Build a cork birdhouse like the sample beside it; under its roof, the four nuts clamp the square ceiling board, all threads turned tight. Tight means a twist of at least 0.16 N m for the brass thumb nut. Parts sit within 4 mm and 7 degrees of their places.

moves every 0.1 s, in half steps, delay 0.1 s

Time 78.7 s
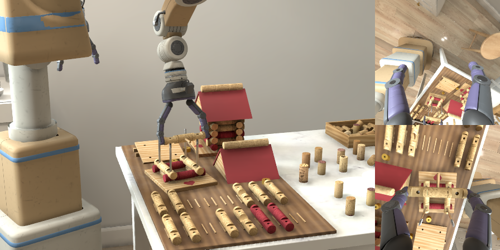C516 R496621654512596473409500459113t500435647i500565647e500518636 L410589753500600500569500573126t500575646i500426647e372492778

hold
R500514497
R500532497
R500544497
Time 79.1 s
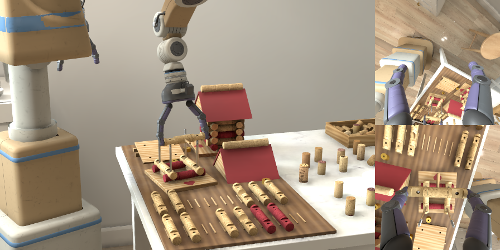C516 R496623654512595473409500459113t500435647i500565647e499520637 L410589753500600500569500573126t500575646i500426647e372492778

R500546500
R500550497
R500548497e481546498
R500544497e482544494
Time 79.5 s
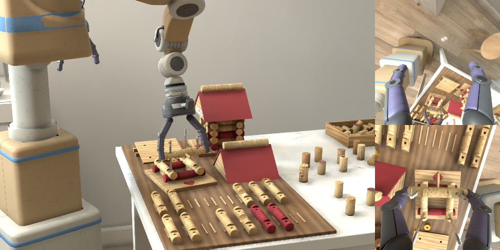C516 R496634654512595473409500459113t500435647i500565647e495529638 L410589753500600500569500573126t500575646i500426647e372492778

R500536497e482538497
R500524497e486526499
R497514498e491518498
R497508498
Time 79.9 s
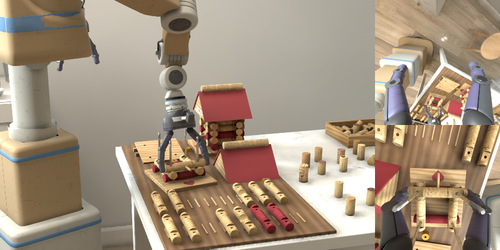C516 R496640654512595473409500459113t500435647i500565647e493535637 L410589753500600500569500573126t500575646i500426647e372492778

hold
hold
hold
Rt500528502i500455500
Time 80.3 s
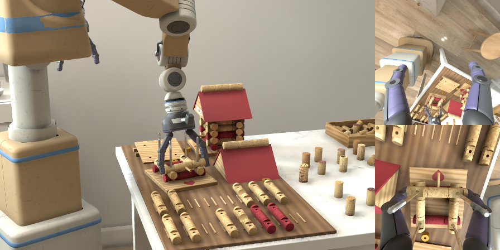C516 R496641654513595473409501459113t500434647i500565647e493535637 L410589753500600500569500573126t500575646i500426647e372492778

Rt500509502i500485503
Rt500499500i500501500
Rt500497500i500503500
Rt500496500i500504500
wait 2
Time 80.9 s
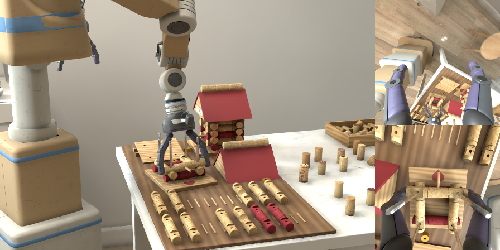C516 R496642654512595473409500459122t500430646i500569647e492536637 L410589753500600500569500573126t500575646i500426647e372492778

hold
hold
Rt500499500
R500492497i500501500
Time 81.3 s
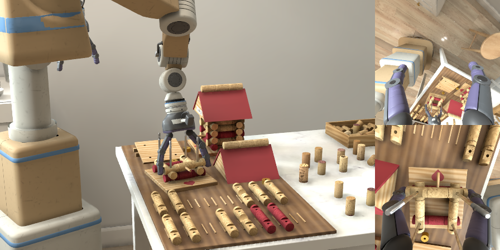C516 R496642654512596473409500459124t500429646i500570647e492536637 L410589753500600500569500573126t500575646i500426647e372492778

R500472497
R501450496500502500500
R500444490499514502500
R498450486499526502500
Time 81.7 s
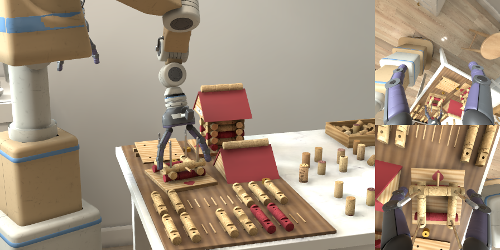C516 R496635654512596473408500461126t500428646i500571647e497530635 L410589753500600500569500573126t500575646i500426647e372492778

R498462479499534502500
R499472474499538502500e519482482
R498484469500540503500e520486477
R496492465498538503500e516492475
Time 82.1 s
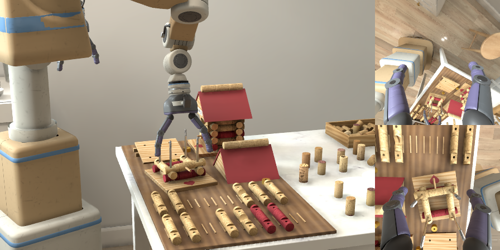C516 R496628650504596471401499486126t500428646i500571647e502526630 L410589753500600500569500573126t500575646i500426647e372492778

R496498465498538503500
R496502465499540502500
R496506465499538502500
R496510465499538502500
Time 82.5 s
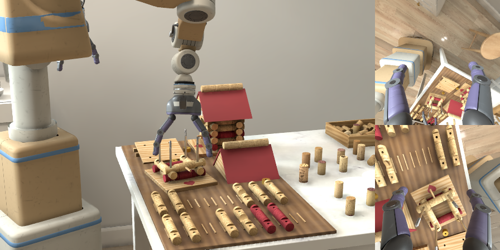C516 R495628643493595470401498515126t500428646i500571647e505528623 L410589753500600500569500573126t500575646i500426647e372492778

R498510463499540502500
R496508465499540502500
R496508465498538503500
R496510465499538502500
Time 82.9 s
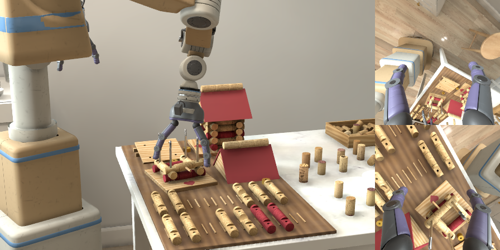C516 R494630636484595472410497542126t500428646i500571647e507530614 L410589753500600500569500573126t500575646i500426647e372492778

R495510464499540502500
R495508466499538502500
R496508465496538502500
R498508466497538500500
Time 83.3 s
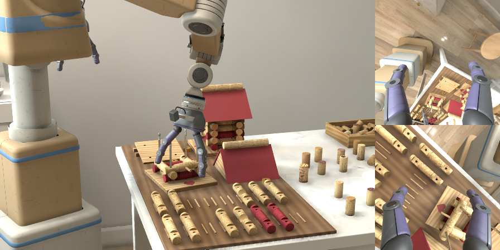C516 R493633629475594477425497567126t500428646i500571647e508532604 L410589753500600500569500573126t500575646i500426647e372492778

R496510465497540500500
R496510465499540502500
R495508464498538503500
R495508466497538500500
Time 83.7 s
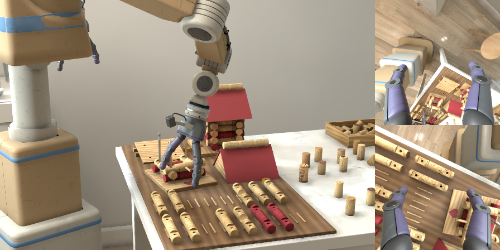C516 R493635622468593483448498585126t500428646i500571647e508534594 L410589753500600500569500573126t500575646i500426647e372492778

R495508466497538500500
R496510469497534500500
R497512478497526500500
R498514489499516502500
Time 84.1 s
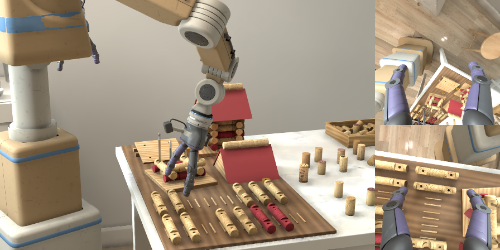C516 R492638615464593489472500596126t500428646i500571647e507535586 L410589753500600500569500573126t500575646i500426647e372492778

R498510496500508500500
hold
hold
hold
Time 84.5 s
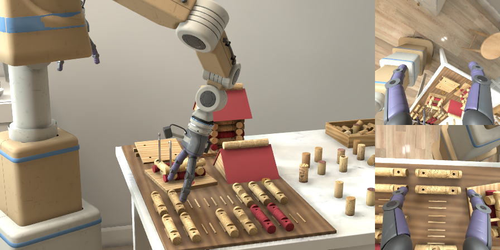C516 R492640615464593491477500597126t500428646i500571647e506536585 L410589753500600500569500573126t500575646i500426647e372492778

hold
hold
R497496500
R496496502
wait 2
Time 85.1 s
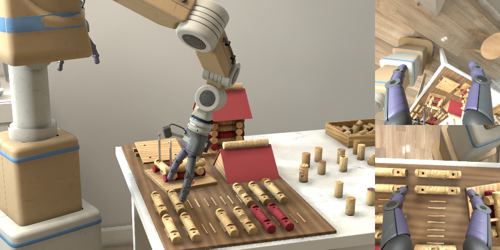C516 R492640615464593491477500597126t500428646i500571647e506536585 L410589753500600500569500573126t500575646i500426647e372492778

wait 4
R498512499
R498526499
R498532499
R498532499
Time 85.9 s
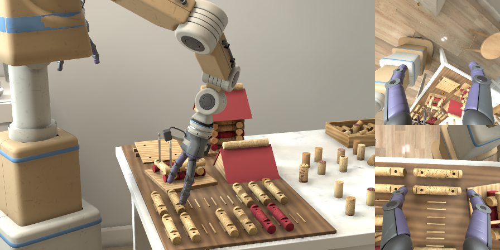C516 R492644615463593491477500597126t500428646i500571647e505539588 L410589753500600500569500573126t500575646i500426647e372492778

R498528499
R497522498
R498510499
hold
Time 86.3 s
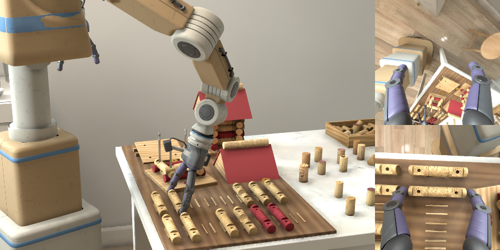C516 R492650615463593491477500597126t500428646i500571647e504542590 L410589753500600500569500573126t500575646i500426647e372492778

hold
Rt500505500i500495500
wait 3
Rt500511503i500481504
Rt500526504i500459503
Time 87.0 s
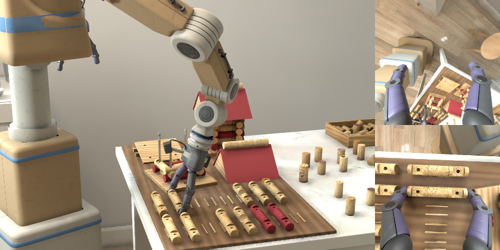C516 R492650615464593491477500597117t500433646i500566647e504542590 L410589753500600500569500573126t500575646i500426647e372492778

R498494499t500538502i500442497
R498476499e510482497
R498454499t500538500i500443495
R498426499
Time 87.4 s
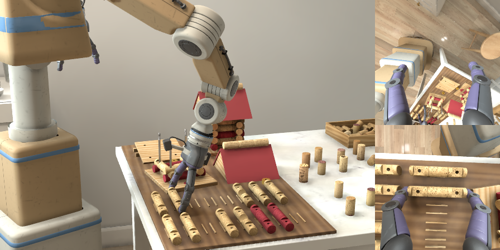C516 R492645615464593491477500597113t500435647i500565647e505539588 L410589753500600500569500573126t500575646i500426647e372492778

R499408502502502501500
R498412509502514501500
R496432515499526502500
R496446525499534502500
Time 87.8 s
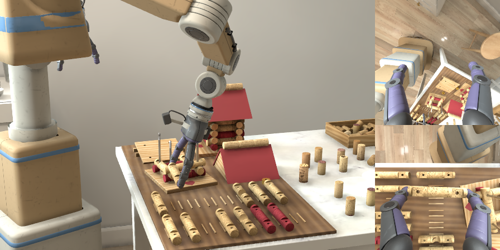C516 R492628617463593495487500599113t500435647i500565647e508530580 L410589753500600500569500573126t500575646i500426647e372492778

R498456533499536502500
R496464542499538502500
R496472549502538501500
R495480551502536501500
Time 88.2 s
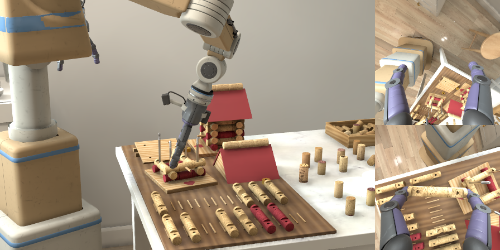C516 R491621626463593505514500599113t500435647i500565647e508528578 L410589753500600500569500573126t500575646i500426647e372492778

R495482551500536500500
R495484551500536500500e503500512
R495484554500538500500e503500512
R495482554500538500500
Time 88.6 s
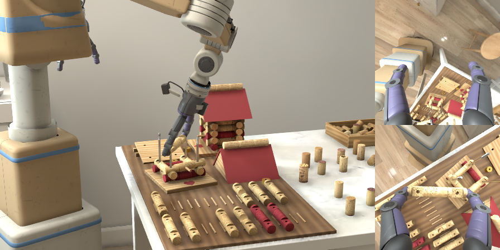C516 R491618638465593515540501592113t500435647i500565647e509528580 L410589753500600500569500573126t500575646i500426647e372492778

R496482552503536500500
R496482552503536500500
R495484551500536500500
R495484554500538500500
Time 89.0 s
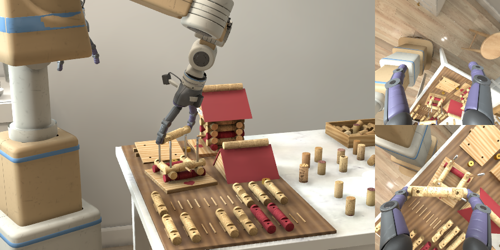C516 R490614649471593524564500577113t500435647i500565647e509530583 L410589753500600500569500573126t500575646i500426647e372492778

R495484554501536498500
R495482551501536498500
R495484551500536500500
R494492548500534500500
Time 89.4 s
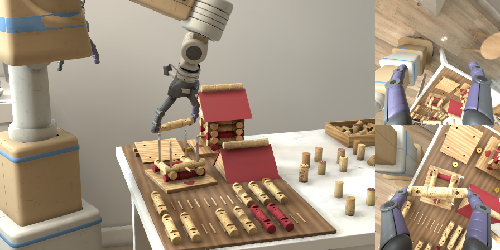C516 R490611661478593531582500557113t500435647i500565647e509532588 L410589753500600500569500573126t500575646i500426647e372492778

R495500544501532498500
R497510528501524498500
R497518510500514500500
R499514502
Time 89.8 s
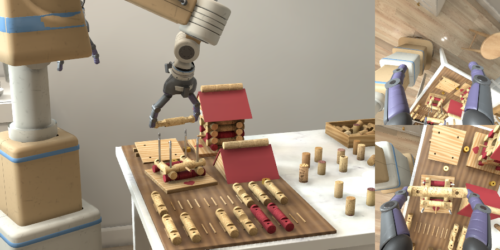C516 R489614668484593534591500542113t500435647i500565647e508535592 L410589753500600500569500573126t500575646i500426647e372492778

hold
hold
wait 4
R494504508
R490510520
